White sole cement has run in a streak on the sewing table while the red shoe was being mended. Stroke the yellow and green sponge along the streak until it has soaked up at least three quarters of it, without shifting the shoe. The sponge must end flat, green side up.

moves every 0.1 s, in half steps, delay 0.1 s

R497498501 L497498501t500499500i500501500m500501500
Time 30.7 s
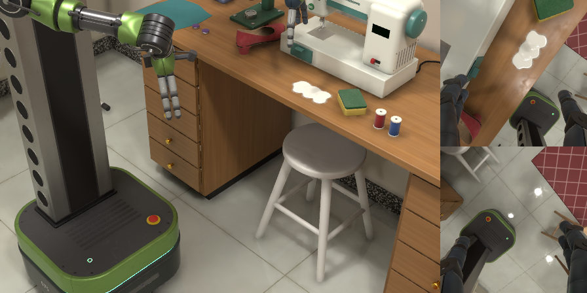C538 R466739608512599502513500401126t500425646i512574647m488574647e380668615 L554739695509600497468500405126t500575645i512426647m488426647e470666701

L502500494499496494500t500496501i500503501m500503501
L509504487499490487500t500486505i500511504m500511504
L518512476498482477500t500496501i500503501m500503501
L528516466497476469500t500488503i500510502m500510502
L532522459496470463500t500505497i500498498m500498498
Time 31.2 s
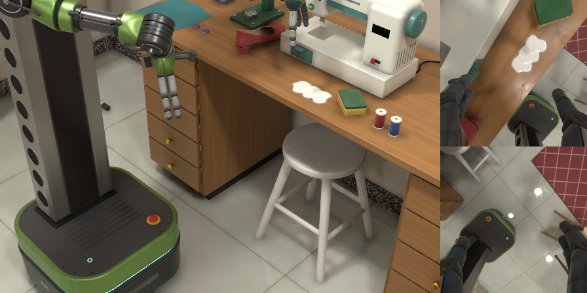C538 R466739608512599502513500401126t500425646i512574647m488574647e380668615 L556740693516599497474502404117t500567648i512432649m488432649e467667700

L537522455495468458500t500497500i500502500m500502500
L539524454495466458500t500507497i500495498m500495498
L540522455494466455500i500496498m500496498
L536522457495468458500t500505498
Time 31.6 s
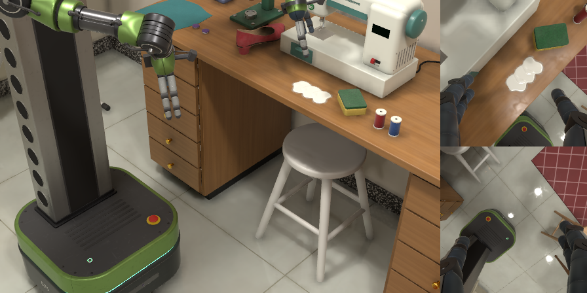C538 R466739608512599502513500401126t500425646i512574647m488574647e380668615 L563744686536593499491503400118t500567647i512433648m488433648e460668698

L533520462495470461500i500498499m500498499
L527516467497476469500
L520512475497482476500
L511508483498488484500
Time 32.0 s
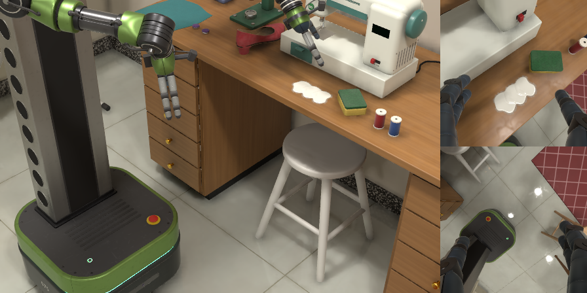C538 R466739608512599502513500401126t500425646i512574647m488574647e380668615 L569747680553584505507501400124t500571646i512430647m488430647e457669696

hold
hold
hold
hold
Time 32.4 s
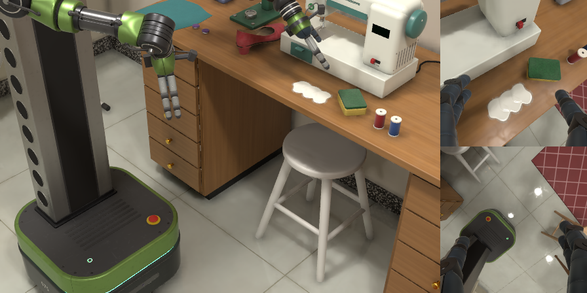C538 R466739608512599502513500401126t500425646i512574647m488574647e380668615 L570748678557582506511500401124t500571645i512430647m488430647e457669696

hold
hold
hold
L496496499
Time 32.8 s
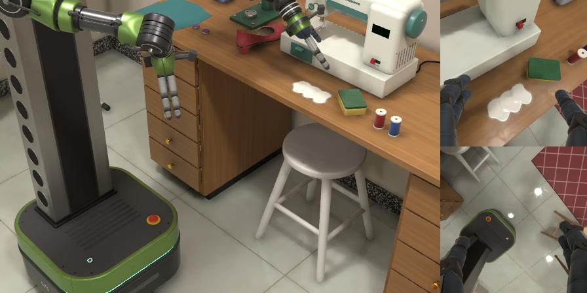C538 R466739608512599502513500401126t500425646i512574647m488574647e380668615 L570748678557582506511500401124t500571645i512430647m488430647e457669696

hold
hold
L497496501
L497496501
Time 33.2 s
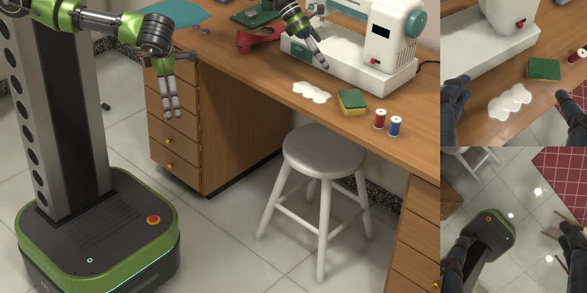C538 R466739608512599502513500401126t500425646i512574647m488574647e380668615 L570748678557582506511500401124t500571645i512430647m488430647e456669696

hold
hold
R497500501
R497502501 L497496501
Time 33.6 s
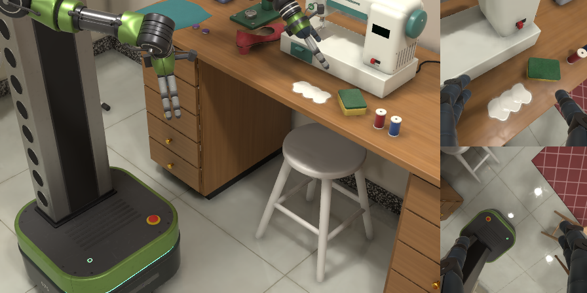C538 R466739608512599502513500401126t500425646i512574647m488574647e380668615 L570748678557582506511500401124t500571645i512430647m488430647e456669696

R497508501e501508498 Le496508499
R497514501e501516498 Le493516500
R498522499e500524500 Le490526500
R498528499e500530500 Le488532499
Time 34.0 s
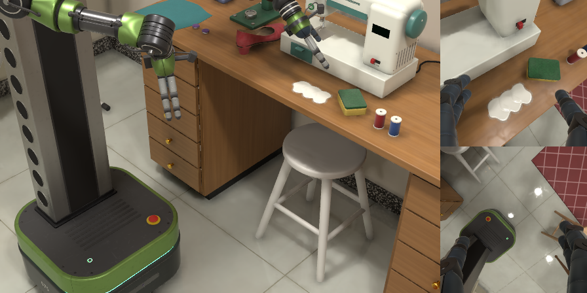C538 R466740608512599502513500401126t500425646i512574647m488574647e380670615 L570748679557582506511500401124t500571645i512430647m488430647e455671696

R498534499e500536500 Le487538501
R497540501e500542500 Le486544500
R497546501e500548500 Le484550502
R497550501e500552500 Le484554502
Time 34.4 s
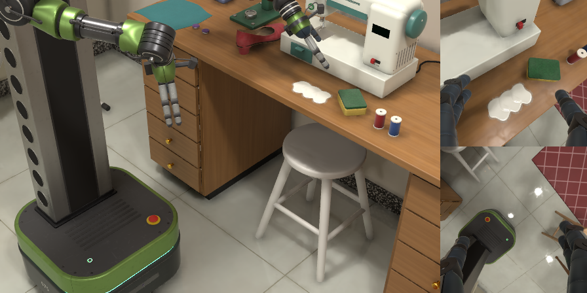C538 R466745608512599502513500401126t500425646i512574647m488574647e380674615 L570748678557582506511500401124t500571645i512430647m488430647e454675696

R497554501e500556500 Le486558500
R497556501e500558500 Le487560501
R497558501e500560500 Le488560499
R497560501e500560500 Le490560500
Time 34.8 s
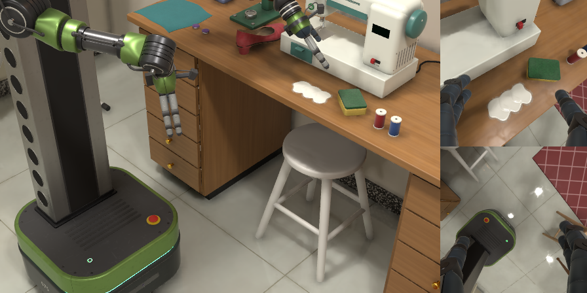C538 R466755608512599502513500401126t500425646i512574647m488574647e380685615 L570748678557582506511500401124t500571645i512430647m488430647e451686696

R497560501e501558498 Le493560500
R497558501e501558498 Le494558501
R498556499e501558498 Le496558499
R498554499e500558500 Le497558501
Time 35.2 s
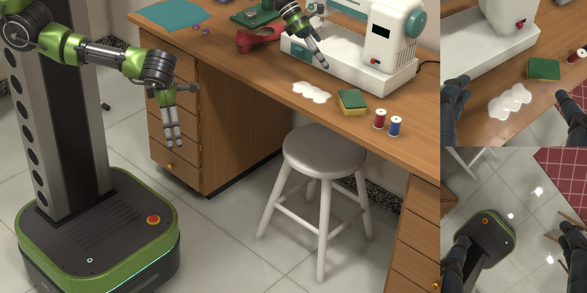C538 R466764608511599502513500401126t500425646i512574647m488574647e380694615 L570747678557582506511500401124t500571645i512430647m488430647e450696697

R498550499e500554500 Le498554499
R497544501e500548500 Le500548500
R497538501e500540500 Le500540500
R497532501e500534500 Le502534501
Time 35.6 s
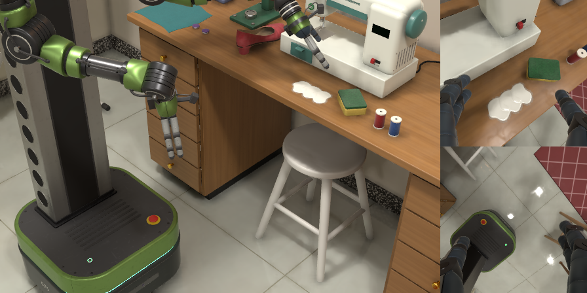C538 R466772608512599502513500401126t500425646i512574647m488574647e380702615 L570748678557582506511500401124t500571645i512430647m488430647e450703697

R497526501e500526500
R497518501e500520500 L497500501
R497512501
hold
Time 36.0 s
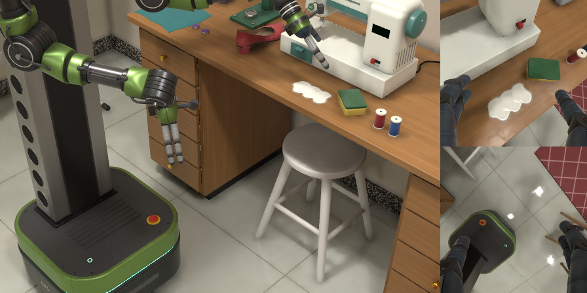C538 R466776608512599502513500401126t500425646i512574647m488574647e380706615 L570747678557582506511500401124t500571645i512430647m488430647e450707697

hold
hold
hold
L508510477t500499500i500501500m500501500
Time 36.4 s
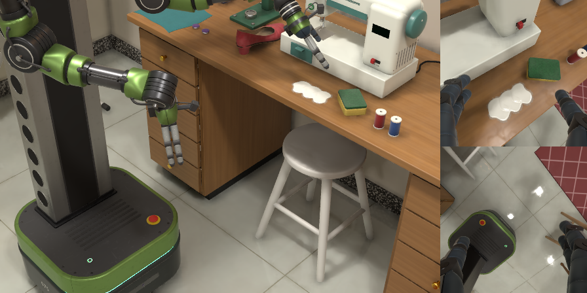C538 R466776608512599502513500401126t500425646i512574647m488574647e380706615 L570748679557582506511500401124t500571645i512430647m488430647e450707697

L521522451t500493502i500506502m500506502
L537536421t500497500i500503500m500503500
L549550403498502499500t500493502i500506502m500506502
L559564402t500501499i500500499m500500499
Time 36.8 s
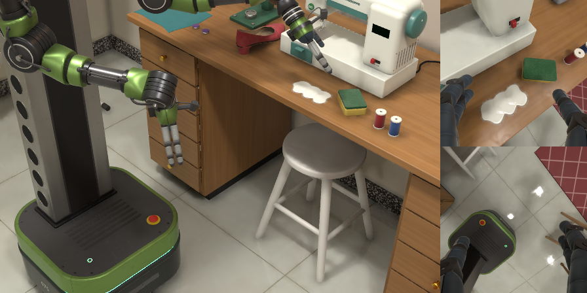C538 R465776608512599502513500401126t500425646i512574647m488574647e380706615 L574751671557582506511500401115t500566646i512434647m488434647e455707695

L566578414t500494501i500504501m500504501
L566584441t500503499i500497499m500497499
L562584469t500503499i500498499m500498499
L553576490
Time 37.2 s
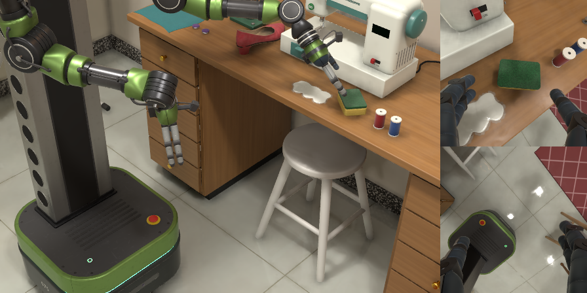C538 R466776608512599502513500401126t500425646i512574647m488574647e380706615 L584763658558582506510500401113t500565647i512435648m488435648e469704691

L543564500
L534548504
L524534504501500498500
hold
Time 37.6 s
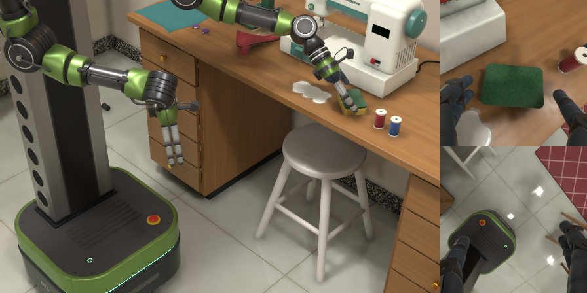C538 R466776608512599502513500401126t500425646i512574647m488574647e380706615 L592774658558581505510500400117t500567646i512434647m488434647e478700689

hold
hold
hold
hold
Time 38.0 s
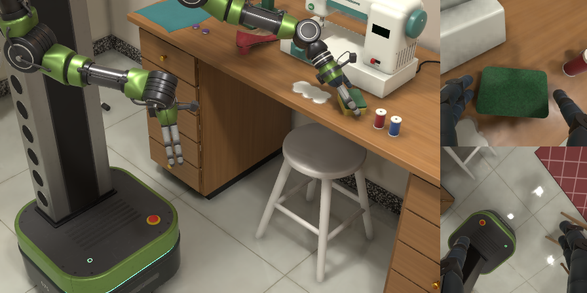C538 R466776608512599502513500401126t500425646i512574647m488574647e380706615 L593775658558581506510500400117t500568646i512434647m488434647e479699689

hold
R498498499
hold
L497498501
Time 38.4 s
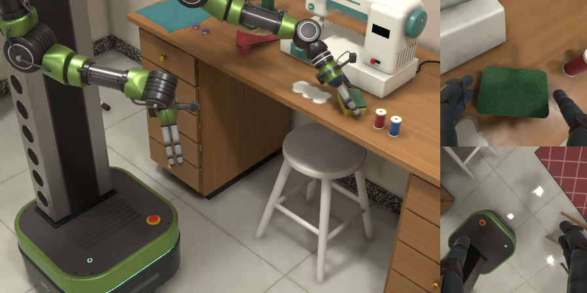C538 R466776608512599502513500401126t500425646i512574647m488574647e380706615 L593775658558581506510500400117t500568646i512434647m488434647e479699689

Lt500494500i500507500m500507500
L498500499t500488500i500512500m500512500
L498502499499500502500t500489500i500512500m500512500
Lt500489500i500511500m500511500
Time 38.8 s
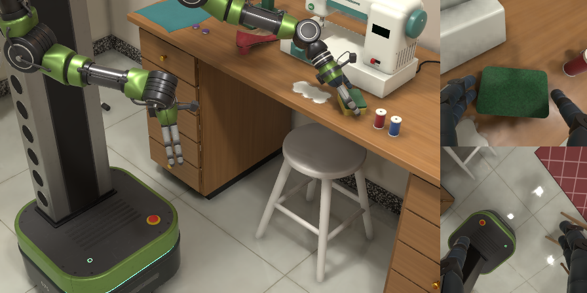C538 R466776608512599502513500401126t500425646i512574647m488574647e380706615 L593776658558581506510500400100t500559646i512442647m488442647e480699689

Lt500498500i500502500m500502500
Lt500499500i500501500m500502500
Lt500499500i500501500
Lt500494500i500505500m500505500
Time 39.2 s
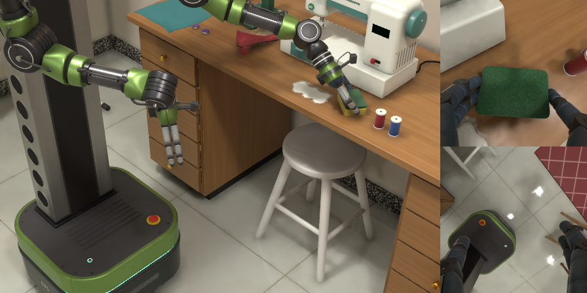C538 R466776608512599502513500401126t500425646i512574647m488574647e380706615 L593776658557582505510500400091t500555646i512447647m488447647e480699689

L496490502500504500500
L490470508500510500500
L474458521500520500500t500495500i500505500m500505500
L449458543500534500500
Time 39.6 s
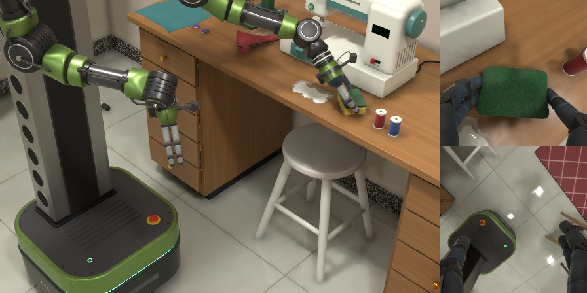C538 R466776607511599502513500401126t500425646i512574647m488574647e380706615 L593774659557582504507500400085t500552645i512450646m488449646e478700690

L426472563500544500500t500495500i500504500m500505500
L412484576500550500500i500504500
L405494580500552500500i500503500
L403498582500554500500t500497500
